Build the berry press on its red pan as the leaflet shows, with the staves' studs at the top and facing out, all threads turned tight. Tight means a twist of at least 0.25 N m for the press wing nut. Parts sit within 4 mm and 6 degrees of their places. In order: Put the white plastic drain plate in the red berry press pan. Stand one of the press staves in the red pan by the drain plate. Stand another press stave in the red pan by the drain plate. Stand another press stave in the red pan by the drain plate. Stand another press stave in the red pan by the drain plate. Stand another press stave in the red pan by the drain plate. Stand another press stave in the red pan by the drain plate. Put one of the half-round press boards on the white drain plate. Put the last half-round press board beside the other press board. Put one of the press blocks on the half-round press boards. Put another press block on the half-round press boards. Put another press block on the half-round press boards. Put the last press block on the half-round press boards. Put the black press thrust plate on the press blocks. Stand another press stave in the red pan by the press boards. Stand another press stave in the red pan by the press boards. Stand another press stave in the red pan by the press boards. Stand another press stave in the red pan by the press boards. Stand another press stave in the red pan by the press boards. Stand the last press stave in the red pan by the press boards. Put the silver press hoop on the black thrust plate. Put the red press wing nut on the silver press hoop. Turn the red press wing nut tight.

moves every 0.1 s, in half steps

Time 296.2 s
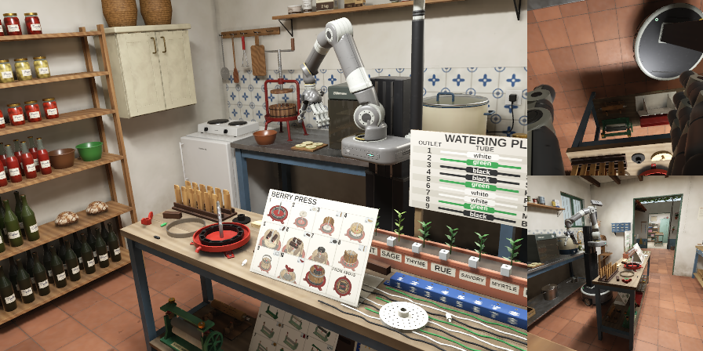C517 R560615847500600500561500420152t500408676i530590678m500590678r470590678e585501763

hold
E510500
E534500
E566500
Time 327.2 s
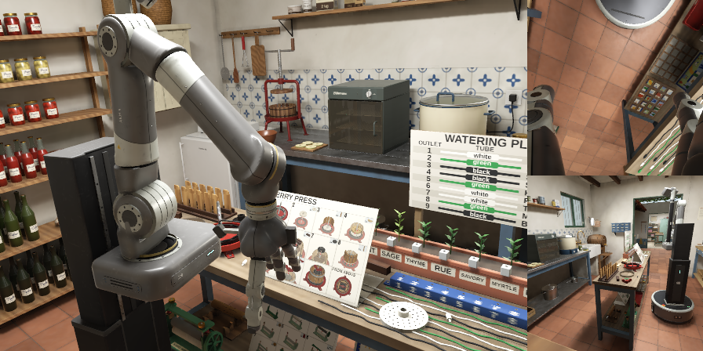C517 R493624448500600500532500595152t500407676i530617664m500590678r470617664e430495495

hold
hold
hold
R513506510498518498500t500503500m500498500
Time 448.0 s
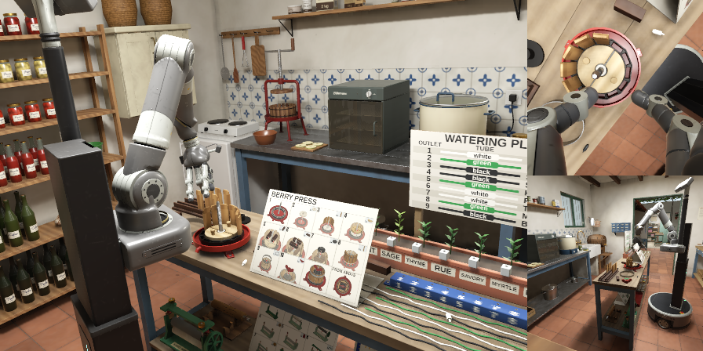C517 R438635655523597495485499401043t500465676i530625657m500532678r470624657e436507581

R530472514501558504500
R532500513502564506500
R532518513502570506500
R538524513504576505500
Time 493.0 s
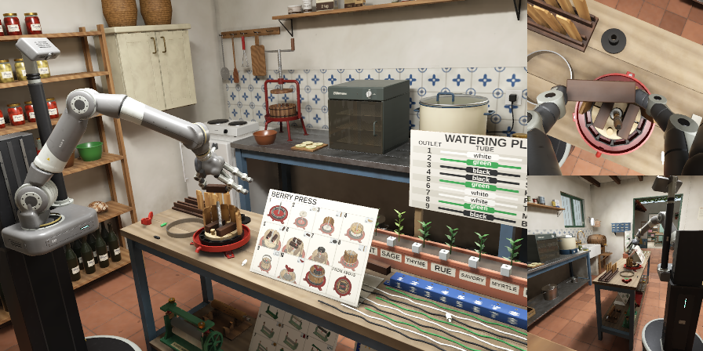C517 R447640674518587547593500463082t500428676i530626656m500533681r470626656e341543642

R522526447498554500500
R517554459498542498500
R512562477498524498500
R502552494498508500500
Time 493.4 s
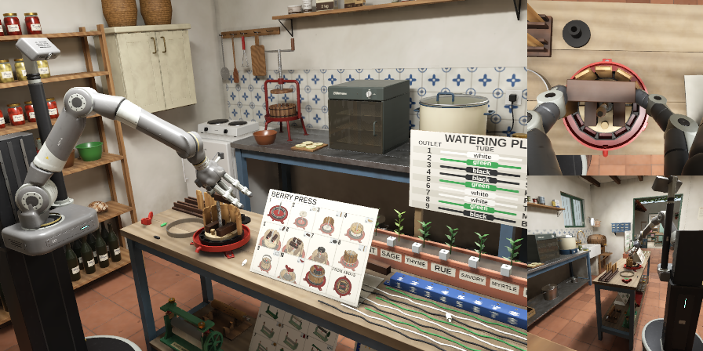C517 R452647663534587536573500431082t500428676i530626656m500533681r470626656e341543643

R498532502
hold
hold
hold
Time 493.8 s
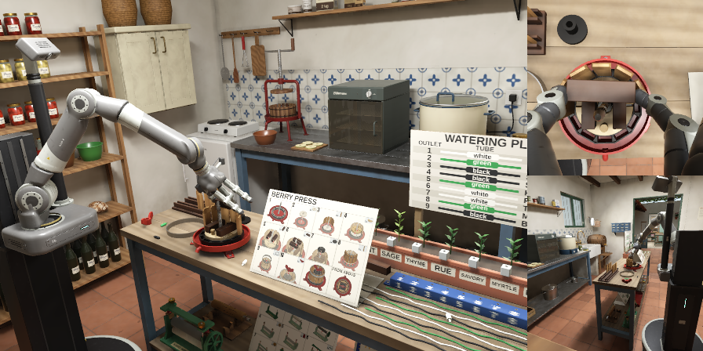C517 R452652663535587535572500430082t500428676i530626656m500533681r470626656e342544643

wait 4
R500500502
hold
hold
hold
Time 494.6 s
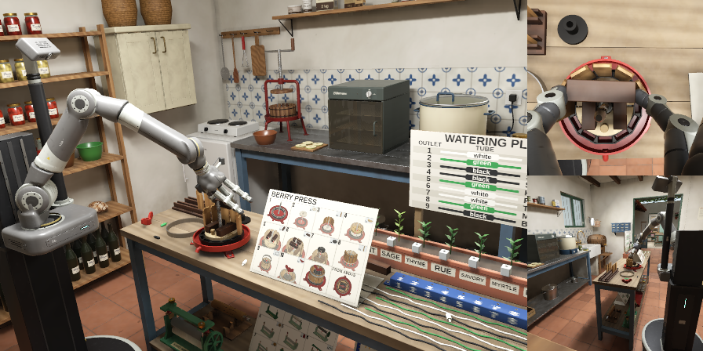C517 R452652664535587535572500430082t500428676i530626656m500533681r470626656e342544644

R494510496502502500500
R491522491
R493530491502502500500
R496534494
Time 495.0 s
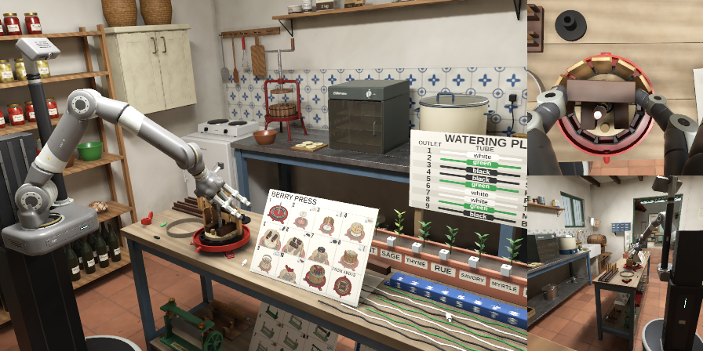C517 R451657662535587536571500429082t500428676i530626656m500533681r470626656e343544642

R498538498
R498538500
R498536500
R498530500
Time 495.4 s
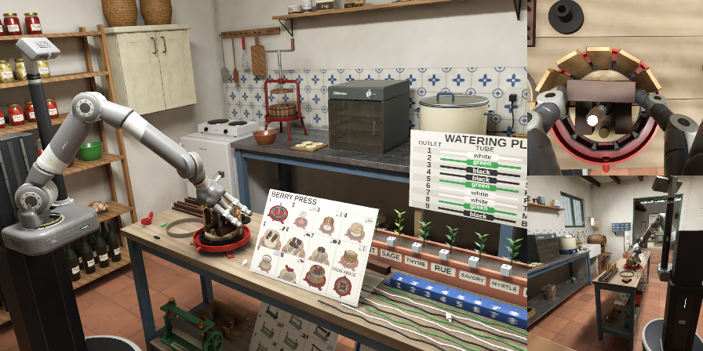C517 R450665662535587536571501429082t500428676i530626656m500533681r470626656e346547642

R496524502
R496516504
R496508502
hold
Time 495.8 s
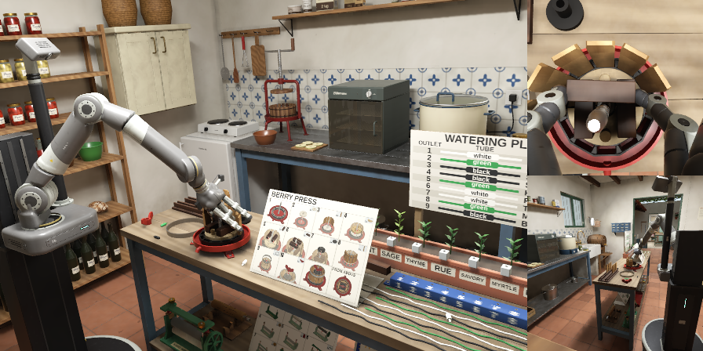C517 R450669663535587536571500429082t500428676i530626656m500533681r470626656e348548641

hold
hold
Rt500493499i500502498m500510500
Rt500489498m500512500
R500500500t500486497m500513500
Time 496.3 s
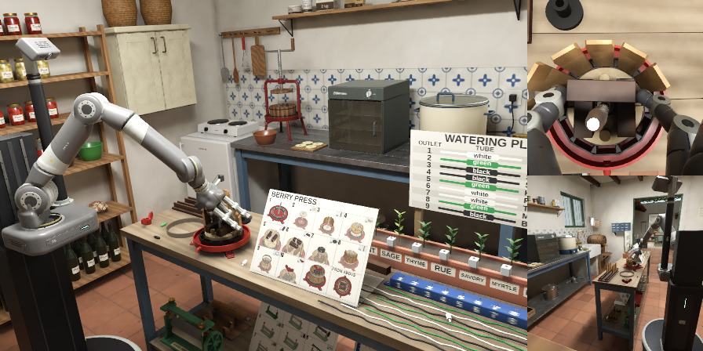C517 R450669662535587536571500429090t500425676i530626656m500539681r470626656e348548641

Rt500485496m500506500
R498500506t500486496m500498500
Rt500488496m500495500
Rt500491496m500495500
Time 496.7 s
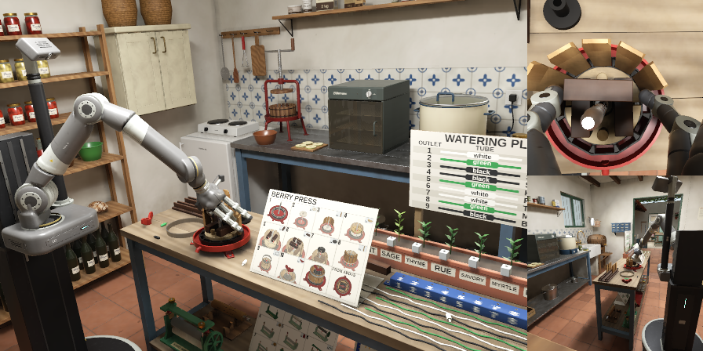C517 R450669662535587535570500429098t500421676i530626656m500543681r470626656e348548641

Rt500494497
Rt500497498
Rt500499499
Rt500499500
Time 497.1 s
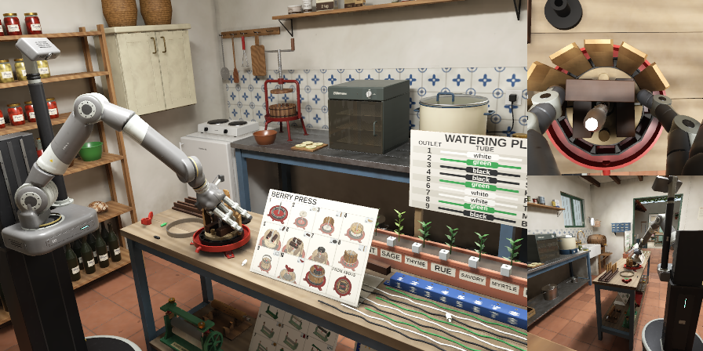C517 R450669662535587535571500429093t500423675i530626656m500540681r470626656e348548641

Rt500498501
R498498502t500500502
R491500491500494500500t500501502
R483500481500490500500t500499502
R480498475500488498500t500498501
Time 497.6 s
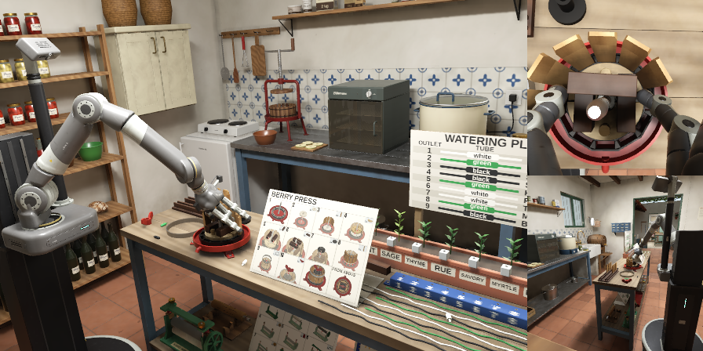C517 R448669661534587536573500432092t500424677i530626656m500540681r470626656e347547639

R481498479500488500500t500500499m500501498
R489500487t500502499m500502498
R496502496m500502498
Rt500502499m500502499
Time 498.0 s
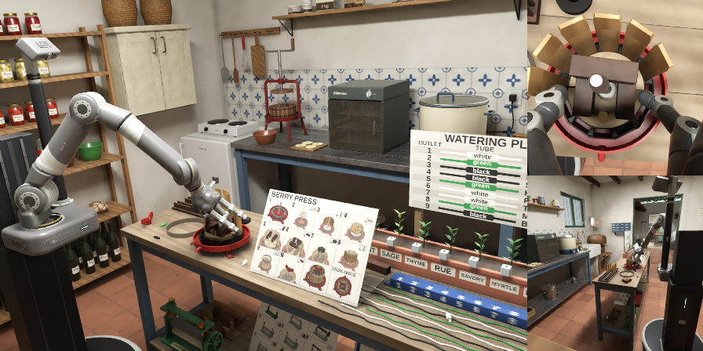C517 R445669657532587538577500436093t500425677i530626656m500541679r470626656e346547636

Rm500501499
Rt500517500m500489499
Rt500518501m500490501
Rt500517500m500491501
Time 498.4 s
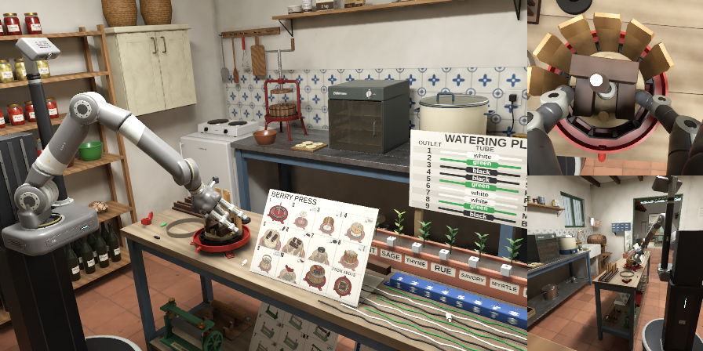C517 R445669657532587538577500436074t500437677i530626656m500535678r470626656e347547636

Rt500511499m500491500
Rt500506499m500489499
Rm500489499
Rm500489499
